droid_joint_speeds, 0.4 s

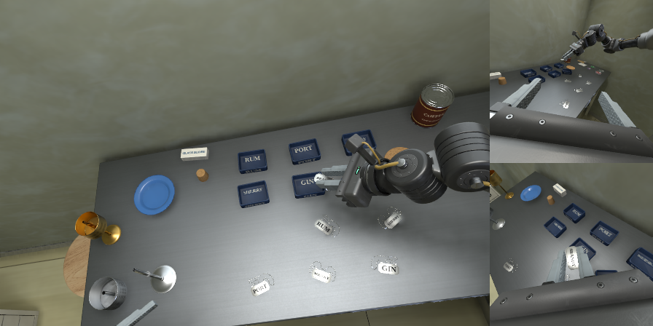R joints 37 64 -28 117 -62 -24 -85, 563 -377 148, 67 27 -69, 38 -93 0, 21. L joints 50 39 -50 99 -43 29 -127, 526 61 205, -2 -99 -12, -100 2 -1, 110. Torso joints 734. Camera 388 -139 814, 44 -17 -88, -63 -76 -17

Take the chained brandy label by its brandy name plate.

[-0.48, 0.41, 0.16, 0.04, 0.45, 0.05, 0.05, 0.85, 0.00, 0.00, 0.00, 0.00, 0.00, 0.00, 0.00, 0.00, 0.000]
